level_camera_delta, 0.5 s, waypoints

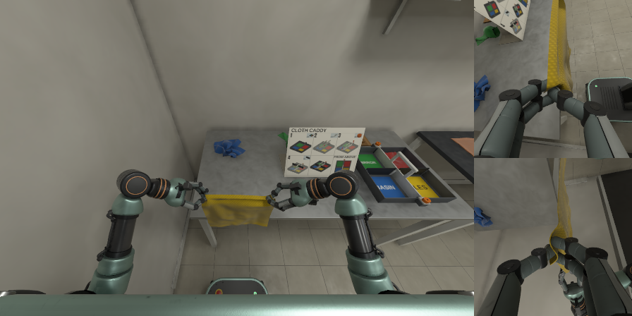R 125 528 270, -67 72 19, -19 8 -98, 0, tips 0 -4 143, 12 5 145, -12 4 144. L -118 528 271, 67 72 19, -1 26 -97, 0, tips 0 1 142, 12 -5 145, -12 -3 145. Base. Head 0 49. Camera 1610, 0 75 66, 100 0 0

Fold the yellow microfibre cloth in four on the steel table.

R501549491500500500500t500514492i500489494m500489495 L500550491500500500500t500488493i500511494m500510494 B500500500
